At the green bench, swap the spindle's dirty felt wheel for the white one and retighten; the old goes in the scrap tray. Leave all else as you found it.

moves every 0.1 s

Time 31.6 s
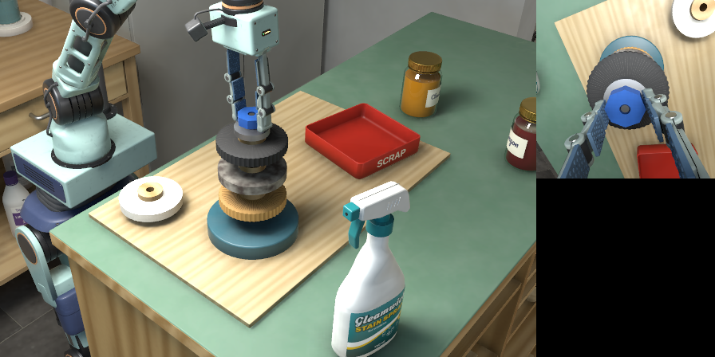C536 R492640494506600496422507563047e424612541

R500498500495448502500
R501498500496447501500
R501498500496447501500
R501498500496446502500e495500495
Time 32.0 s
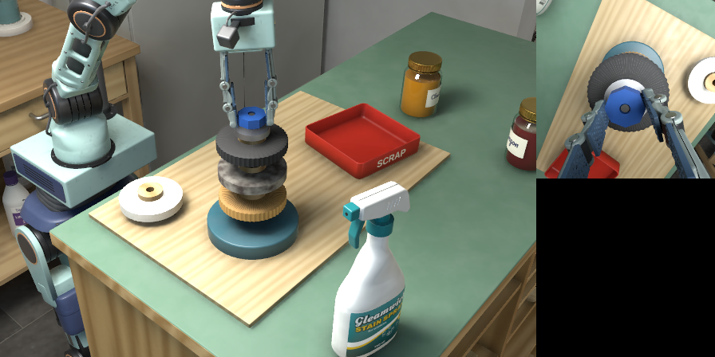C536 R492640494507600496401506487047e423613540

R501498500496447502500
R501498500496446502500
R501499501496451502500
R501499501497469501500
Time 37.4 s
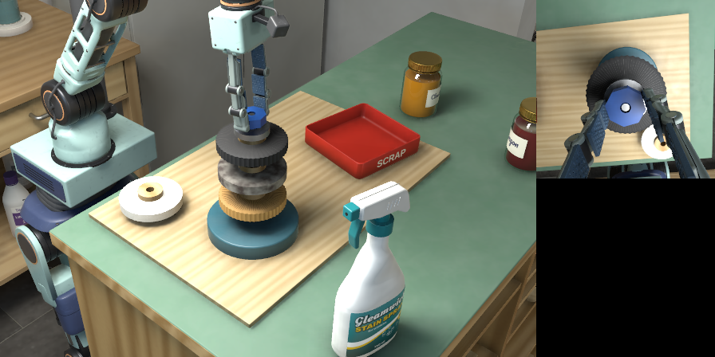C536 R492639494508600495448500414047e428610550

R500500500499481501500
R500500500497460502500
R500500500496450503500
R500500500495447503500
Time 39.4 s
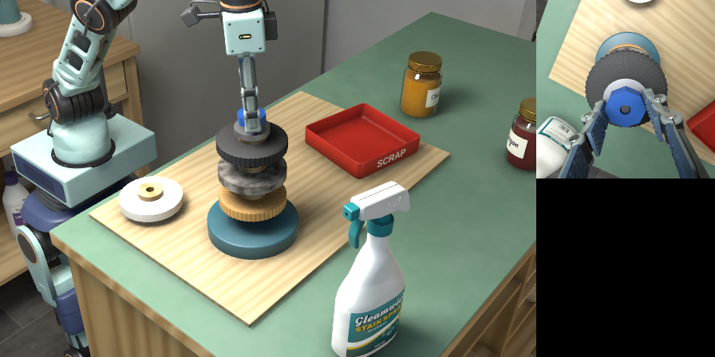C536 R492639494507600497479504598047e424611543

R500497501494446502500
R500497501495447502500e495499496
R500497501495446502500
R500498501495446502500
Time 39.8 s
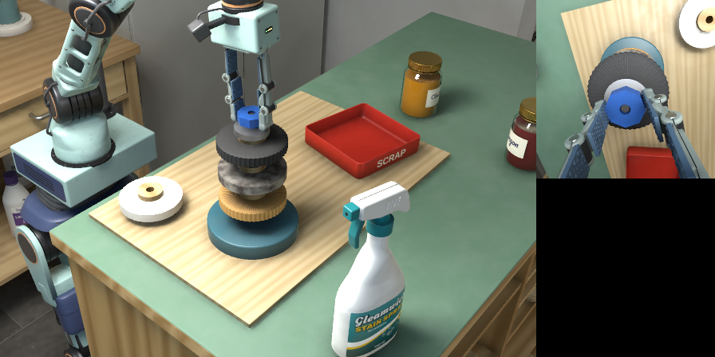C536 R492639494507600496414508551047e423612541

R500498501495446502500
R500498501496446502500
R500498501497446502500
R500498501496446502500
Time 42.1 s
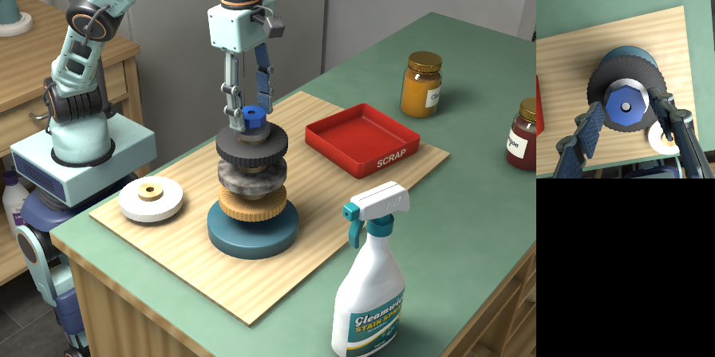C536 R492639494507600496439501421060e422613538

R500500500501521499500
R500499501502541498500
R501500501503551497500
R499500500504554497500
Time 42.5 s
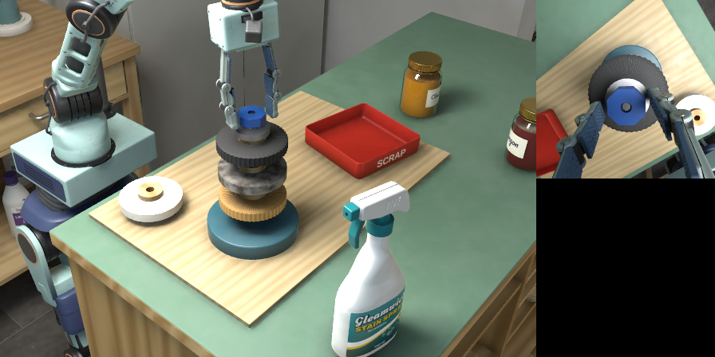C536 R492639494507600495408505462060e422611540

R499500499504554497500
R500500499504553497500
R501500500504554497500
R500500500504553498500
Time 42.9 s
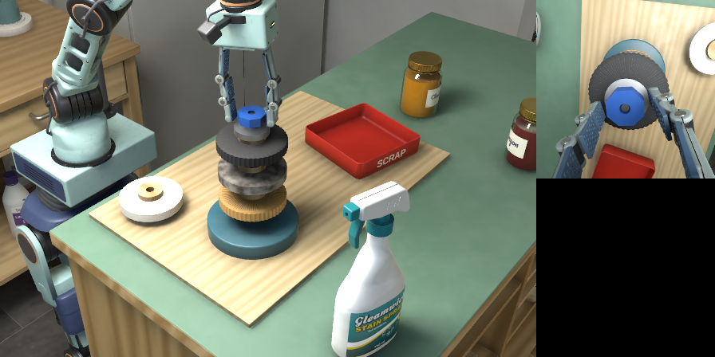C536 R492639494508600496409509541060e423611541

R500500500504554498500
R500500500503553497500
R500499500503554497500
R499499501504554497500
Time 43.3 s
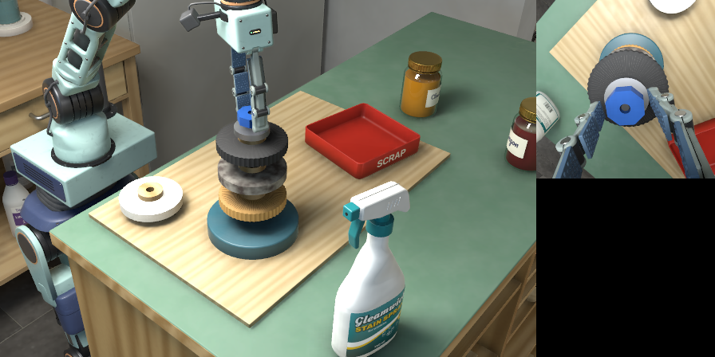C536 R492638494508600495469507595060e424610543

R501501500504554497500
R500501500504554497500
R500500500504554497500
R500499500504553497500
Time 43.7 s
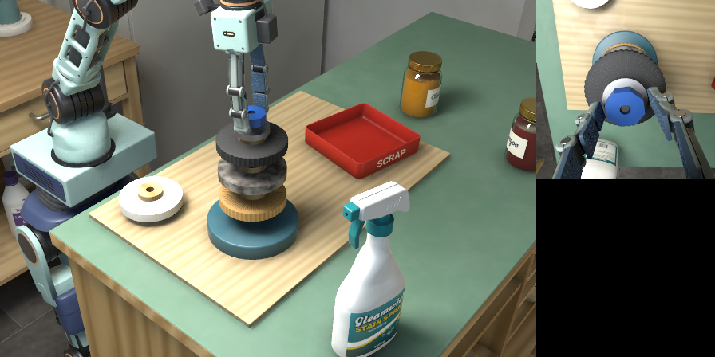C536 R492639494508600495549500587060e425610545

R500500500504553498500
R500500500504553498500
R500500500504554497500
R500500500503554497500e498498501
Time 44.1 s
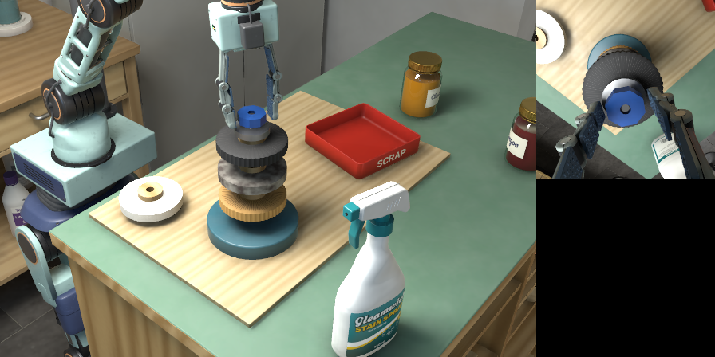C536 R492639494507600496597494524060e426610546

R499500500503554497500
R500500500504553497500
R501500500504553497500
R500500500504554497500
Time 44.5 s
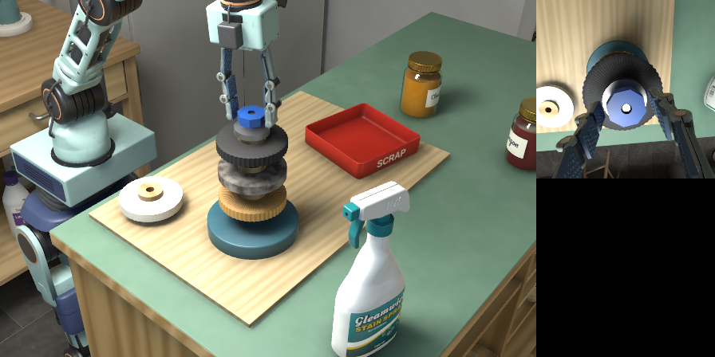C536 R492639494507600495583491445060e426610547

R500500500504554497500
R500500500504553497500
R500500500504553498500
R500500500504553498500
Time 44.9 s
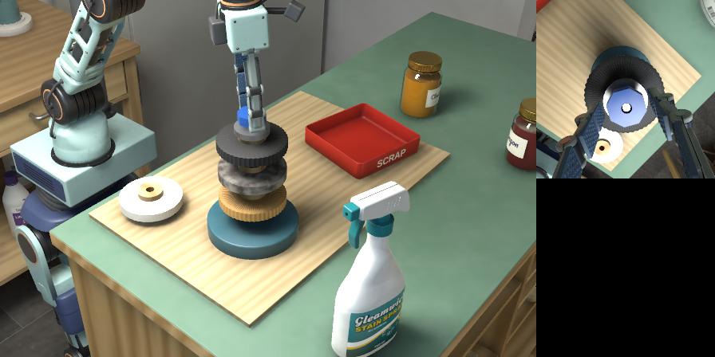C536 R492639494507600496516495401060e428610548

R500500500503553497500
R500500500503551497500
R500499500502533498500
R501500499501512500500
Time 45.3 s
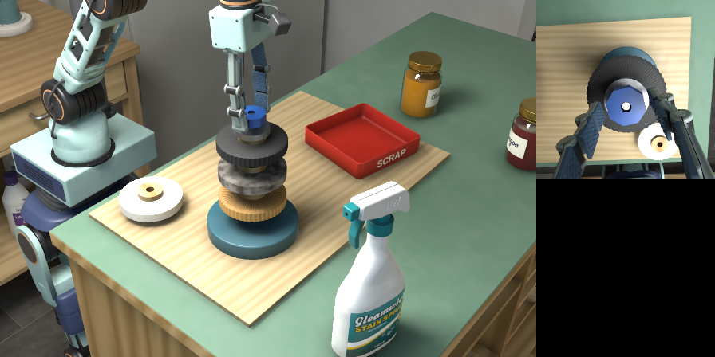C536 R492638494508600495449500414060e428609550

hold
R499501500500500500483
hold
hold
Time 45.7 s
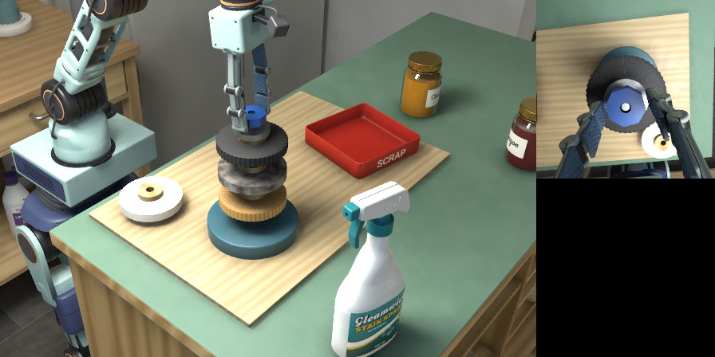C536 R492639494507600495448500415050e428609550

hold
R501500500
hold
R501500500500497500500
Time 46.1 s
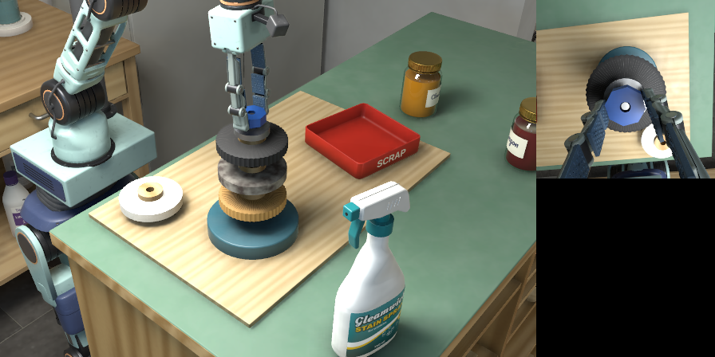C536 R492639494507600495448500414047e428609550

R501500500499479501500
R501499500497458502500
R501499500496448503500
R501499500495447502500
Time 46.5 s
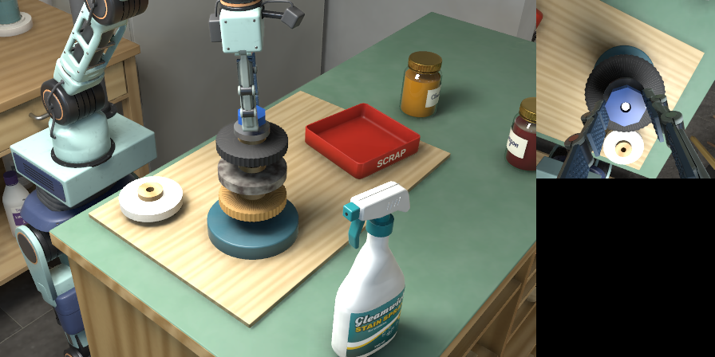C536 R492639494507600497508496400047e429610548

R501499500495447502500
R501499501495446502500
R501499501495446502500
R500499501495447501500
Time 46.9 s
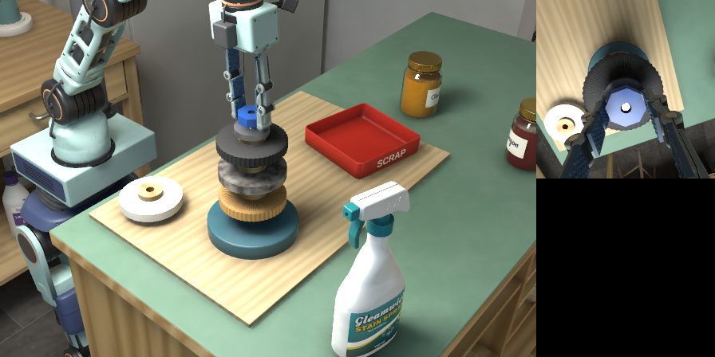C536 R492639494506600496578492438047e428610547

R500499501496446501500
R500499501496446502500
R500499501496447502500
R500499501496447503500
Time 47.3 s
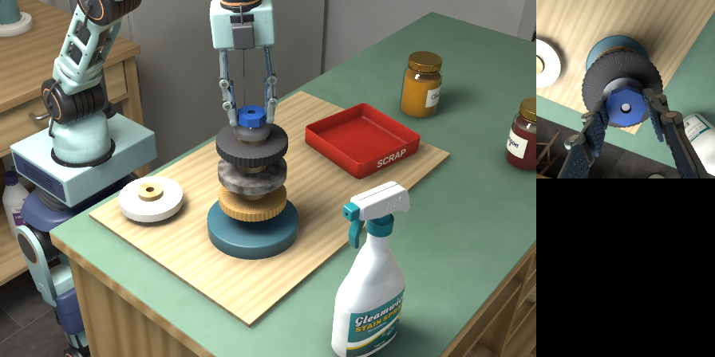C536 R492639494508600495599493515047e426609547

R500499501496446503500
R500498501496445503500
R500498501496446503500
R500498501496446503500e499503493
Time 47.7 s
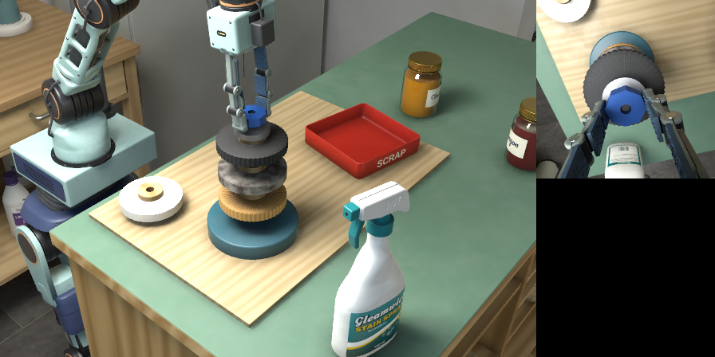C536 R492639494508600496556498583046e425610545

R500498501495447503500
R499498501495446503500
R499497501494446503500
R499497501494445503500
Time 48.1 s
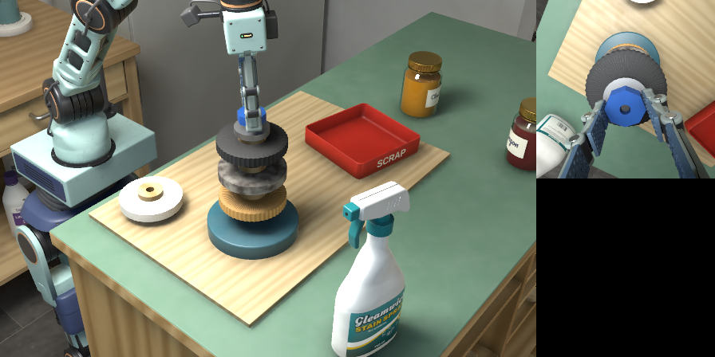C536 R492639494508600497487504599046e424611543

R499497501494447502500
R499497501494446502500
R500497500495446502500
R500497500495445502500
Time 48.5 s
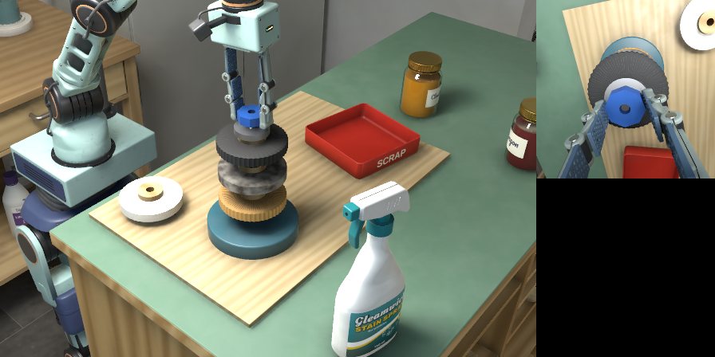C536 R492639494507600497413508549047e424612541

R500497500495447502500
R500497500496447502500
R500498500496446502500
R500498500496447502500
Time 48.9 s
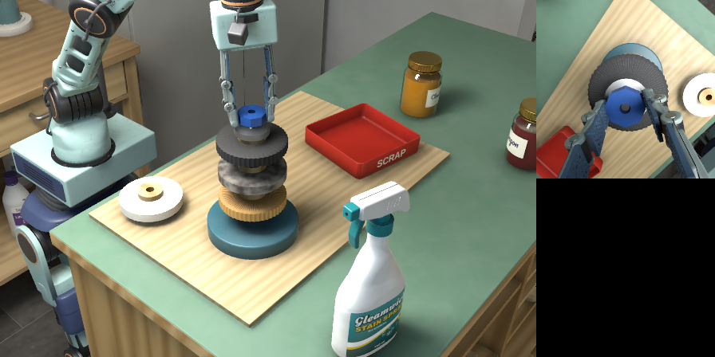C536 R492638494507600495405505469046e423612540

R500498501496447502500
R500498500497449502500
R500498500497467502500e500503495
hold
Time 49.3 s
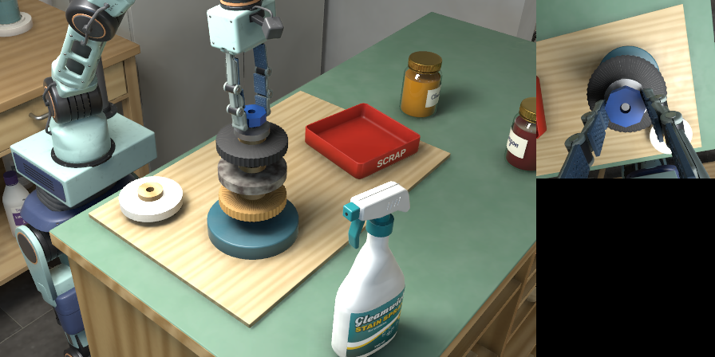C536 R492638494508600496438502422046e422612538

hold
R500498501499500500500
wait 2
R500500500500500500500
hold
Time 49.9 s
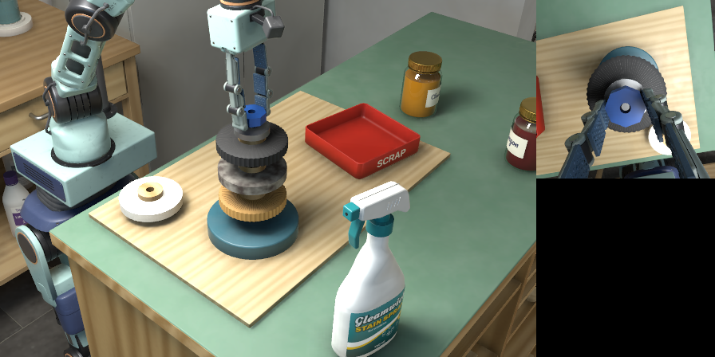C536 R492638494508600496439502421046e422612538

hold
hold
R500500501500500500514
hold
R500499500
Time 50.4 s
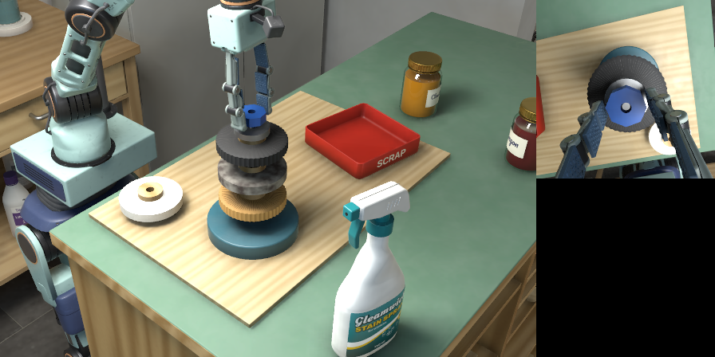C536 R492638494508600496439502421060e422612538

hold
hold
R500500500501516500500
R500500500502538498500
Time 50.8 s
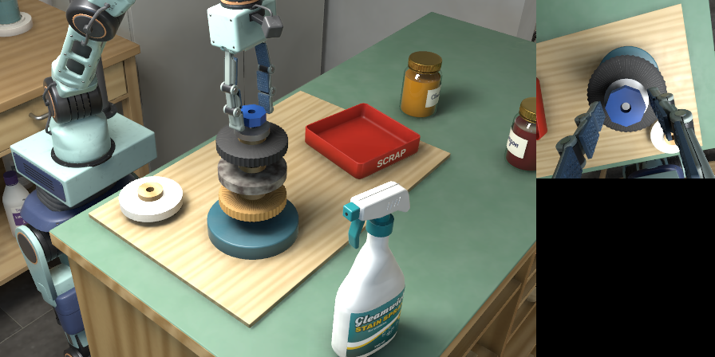C536 R492638494507600496432502427060e423612538

R500501500503551497500
R499500500504553497500
R500499500504554497500
R500500500504554498500
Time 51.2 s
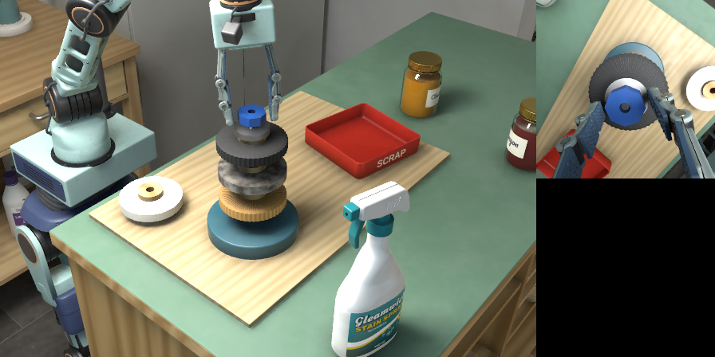C536 R492638494508600495400508497060e423611540

R500500500504554498500
R500500500504555497500
R500500500503554497500
R499500500503554497500
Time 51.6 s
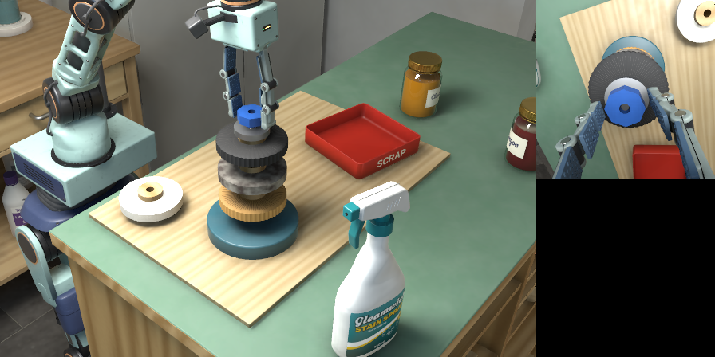C536 R492638494507600495431509572060e424611542

R500500500504553497500
R500500500504553497500
R500500500504553497500
R500500500504553497500
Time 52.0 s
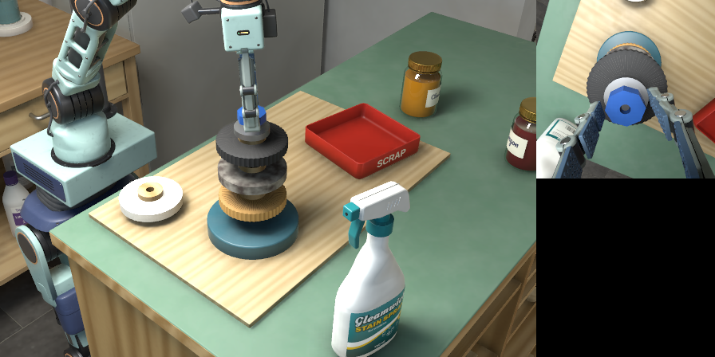C536 R492638494508600495506504600060e424610544

R500500500504554497500
R500500500504553498500
R500499500504554498500
R501500500504553497500
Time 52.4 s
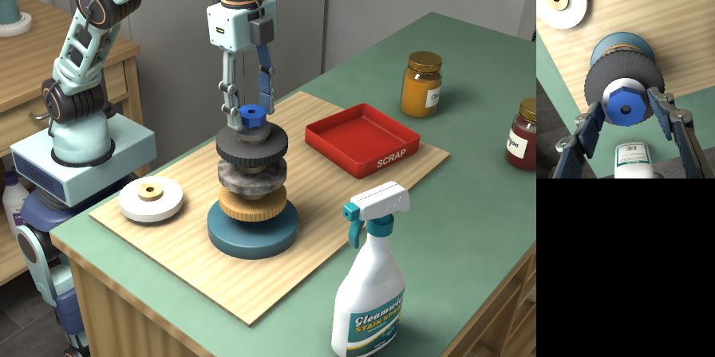C536 R492638494507600495577497564060e426610545

R500500500504554497500
R500500500504554497500e499499501
R500500500503553497500
R499500499503554497500
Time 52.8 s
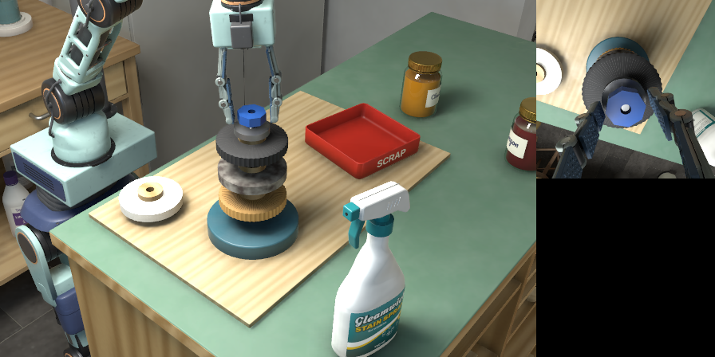C536 R492638494507600495599492487060e426610546

R500499501504553497500
R500500500504554497500
R501501500504554497500
R500500500504554497500
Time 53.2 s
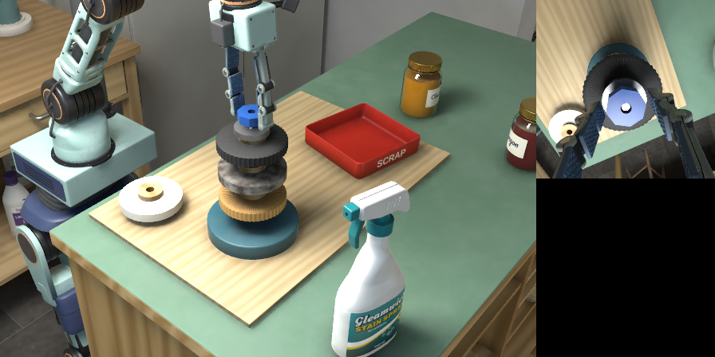C536 R492638494508600495565492425060e427609548

R500499500504553498500
R500500500504553498500
R500501500503553497500
R499500500503552497500
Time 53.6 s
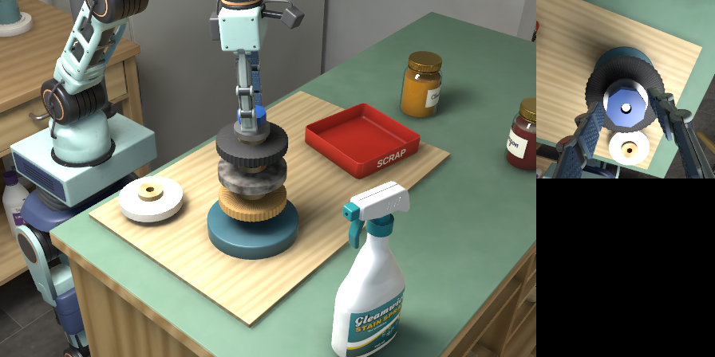C536 R492638494507600495480497402060e428609549

R500499500503538498500
R501500499501516499500
R501501500500503500500
R499499501500500500483
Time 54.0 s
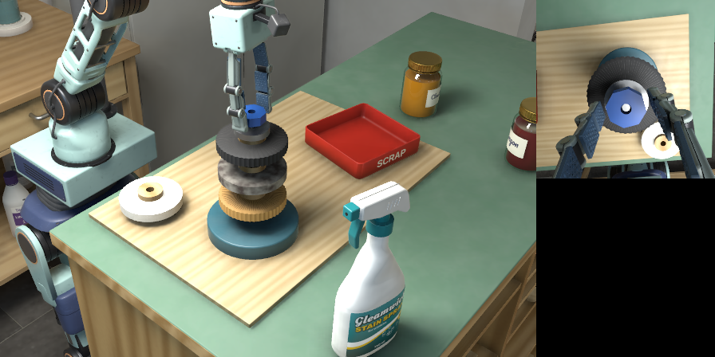C536 R492638494508600495448500415060e429609550

hold
hold
hold
R500500500500499500500
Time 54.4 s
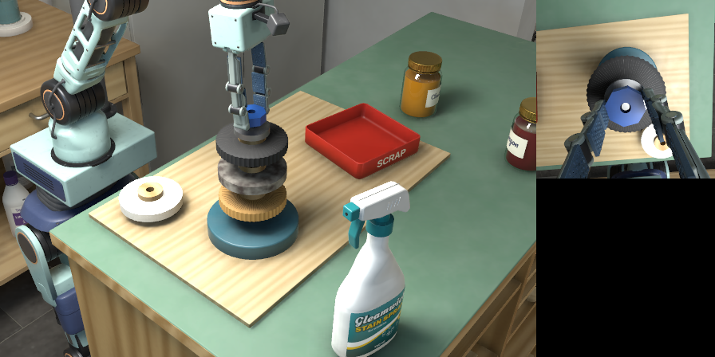C536 R492638494508600495448500415047e429609550

R500500500499483501500
R500500500497462502500
R500499500496450503500
R500499500495447503500
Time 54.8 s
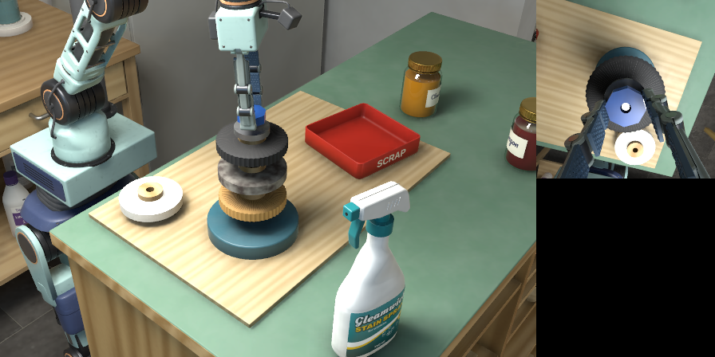C536 R492638494508600496483498401047e429610548

R500499500495445503500
R500499500495446502500
R500499500495447502500
R500499500495446502500
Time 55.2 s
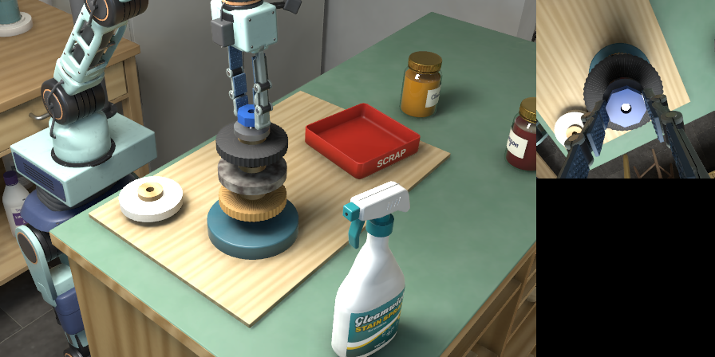C536 R492638494506600496569493428047e428610547

R500499500496446501500e493498497
R500499500496447502500
R500499500496447502500
R500499500496447502500
